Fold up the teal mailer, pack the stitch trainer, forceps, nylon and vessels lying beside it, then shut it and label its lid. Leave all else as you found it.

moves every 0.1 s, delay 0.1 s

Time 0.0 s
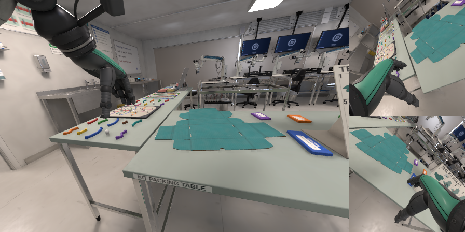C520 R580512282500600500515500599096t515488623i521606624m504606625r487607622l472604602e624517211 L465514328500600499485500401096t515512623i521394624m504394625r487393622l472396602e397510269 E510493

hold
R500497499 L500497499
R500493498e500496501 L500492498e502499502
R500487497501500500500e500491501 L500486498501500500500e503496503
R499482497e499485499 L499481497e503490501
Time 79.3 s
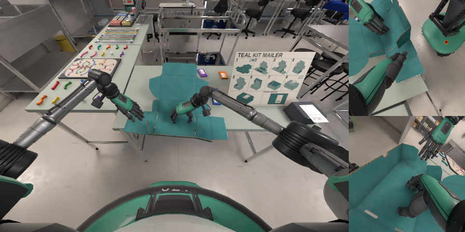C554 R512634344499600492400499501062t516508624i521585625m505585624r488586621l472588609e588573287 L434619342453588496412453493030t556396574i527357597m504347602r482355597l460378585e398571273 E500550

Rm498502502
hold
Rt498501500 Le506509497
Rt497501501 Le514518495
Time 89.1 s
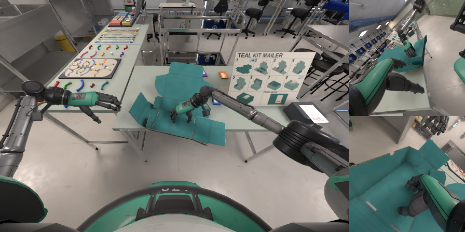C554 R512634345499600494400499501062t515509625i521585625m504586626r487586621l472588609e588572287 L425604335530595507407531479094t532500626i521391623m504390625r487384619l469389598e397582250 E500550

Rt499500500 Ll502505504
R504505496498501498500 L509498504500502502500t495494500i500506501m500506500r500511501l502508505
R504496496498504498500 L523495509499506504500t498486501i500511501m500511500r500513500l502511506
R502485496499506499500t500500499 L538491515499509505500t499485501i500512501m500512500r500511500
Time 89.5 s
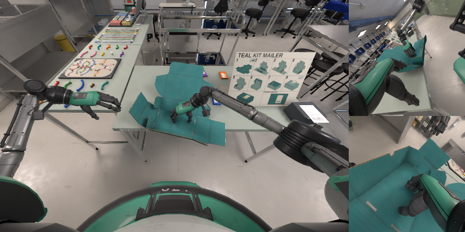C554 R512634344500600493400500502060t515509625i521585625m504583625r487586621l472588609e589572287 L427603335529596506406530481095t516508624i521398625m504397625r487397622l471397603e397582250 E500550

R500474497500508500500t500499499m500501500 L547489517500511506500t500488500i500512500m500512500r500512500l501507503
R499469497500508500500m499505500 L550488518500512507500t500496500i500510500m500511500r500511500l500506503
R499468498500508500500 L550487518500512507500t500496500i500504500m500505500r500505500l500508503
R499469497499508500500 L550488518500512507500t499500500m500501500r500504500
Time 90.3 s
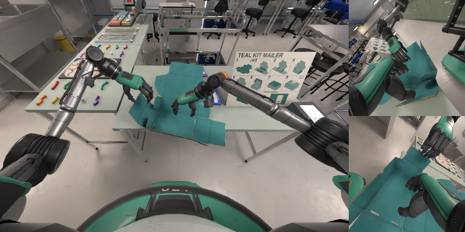C554 R515612341501600493403502524063t514508624i521585625m504586625r487586621l472588609e598566284 L466596349510599498401510512061t515490625i521414625m504413625r487414622l472412609e413577280 E500550

R533494489499502494500 L547522500498507506500m500501500
R534496489500501494500e522486487 L543530496498505505500
R533497490500501495500 L539536494498504504500
R533496490499502495500 L530542495499504503500
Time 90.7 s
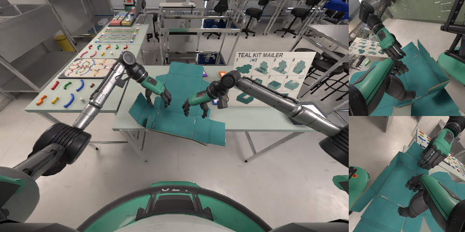C554 R528610337508599493404510527063t514508624i521585625m504586625r487586621l472588609e607561278 L484606348501600494402502522061t515491625i521415625m504414625r487414622l472412609e425576288 E500550

R534496489499502494500 L519546497
R534496489499502494500 L509547498500501501500
R533496490500501494500 L503543498
R533497490500501494500 L500534499
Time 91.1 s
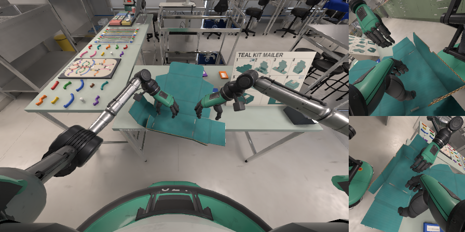C554 R543608332515598492406517530063t514508624i521585625m504586625r487586621l472588609e615556272 L491624347498600492403500525062t515491625i521415625m504414625r487414622l472412609e432580287 E500550

R533497490499501494500 L500525500
R531497491499501495500 L500519500
R526497492499501495500 L500515500
R518498494 L499511500
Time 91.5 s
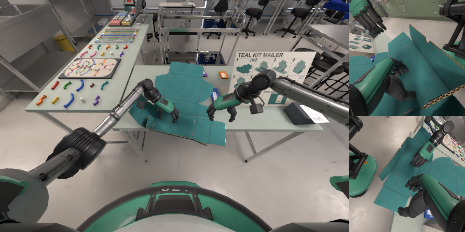C554 R556607329522597491408524531063t514508624i521585625m504586625r487586621l472588609e621550264 L492634347499600493403500525061t515491625i521415625m504415624r487414622l472412609e434581286 E500550

R508499498500501498500
L498510500m499498502
Li500499500
Lm499497502
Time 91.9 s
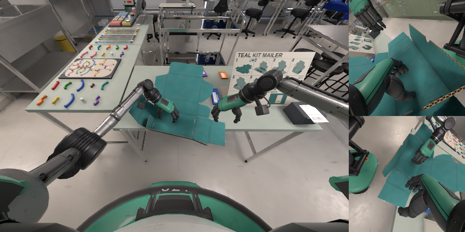C554 R559606328525596491409526532063t514508624i521585625m504586625r487586621l472588609e623548262 L492634348499600494403500525062t515492624i521415625m505416624r487414622l472412609e435582287 E500550

hold
Lm499497503
R500501503 Lm499496503
hold
Lm498495503
hold
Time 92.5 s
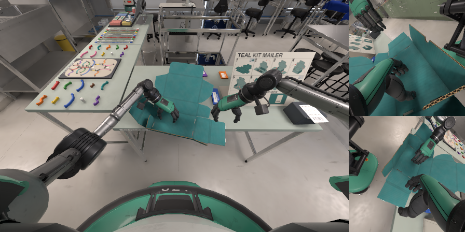C554 R559607328525596491409527532063t514508624i521585625m504586625r487586621l472588609e623548263 L492634348500600494403501525062t515492624i521414625m504416625r487414622l472412609e435582286 E500550

Lm498494503
Rt501500500i500501500
Rt516509501i500510499m500504501r500501500 L498511500t499499500
Rt544532494i502528494m500517501r499511500l499503499 Lm498493503
Rt555556478i504545482m500540496r498526498l495513495
Rt538571460i504542478m500556481r497543488l491525486 Lm498492503
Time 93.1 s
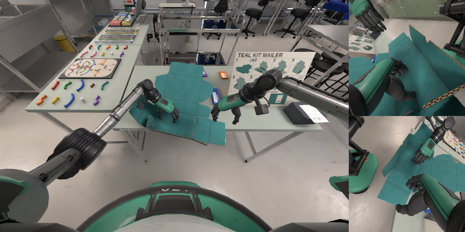C554 R559606328525596491409526532062t532516625i522596624m504591627r487588621l472589609e623548263 L492634348500600494403502525062t515492624i521414625m504416625r487414622l472412609e435582286 E500550

Rt501569455i503527482m500548476r496545479l490529479
Rt486544469r497527485l493520483 Lm498492502
Rt485521485i501508492m501511491r499510492 Lm498491502
Rt492507495m501504497r499506493l498505495
